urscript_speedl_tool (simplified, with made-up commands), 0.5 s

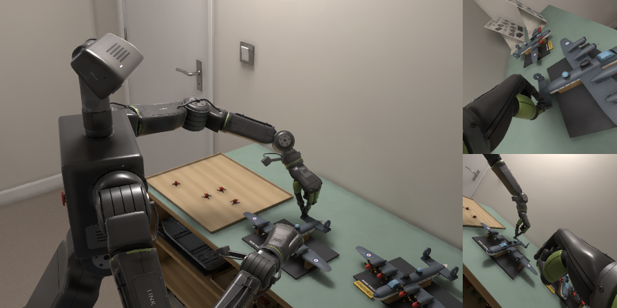R 143 810 1084, 29 76 58, 36 -65 67, 0, tips 21 44 80, 18 48 124, 6 44 74, -10 40 66, -22 38 59. L 241 893 1398, 4 100 -5, -71 6 70, 0, tips 15 -39 124, 16 -53 125, 6 -45 62, -10 -43 55, -22 -42 50. Base. Camera 969, 0 45 89, 100 -1 0

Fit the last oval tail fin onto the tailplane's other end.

right: speedl(in_tool([0.000, 0.000, 0.000, 0.00, 0.00, 0.00]), a=5)
right: rq_move(255)
right: set_thumb([0.000, 0.000, 0.000])
right: set_index([0.000, 0.000, 0.000])
right: set_middle([0.000, 0.000, 0.000])
right: set_ring([0.000, 0.000, 0.000])
right: set_little([0.000, 0.000, 0.000])
left: speedl(in_tool([0.001, 0.000, -0.010, 0.00, 0.00, 0.00]), a=5)
left: rq_move(255)
left: set_thumb([0.000, 0.000, 0.000])
left: set_index([0.000, 0.000, 0.000])
left: set_middle([0.000, 0.000, 0.000])
left: set_ring([0.000, 0.000, 0.000])
left: set_little([0.000, 0.000, 0.000])
set_base([0.000, 0.000, 0.000])
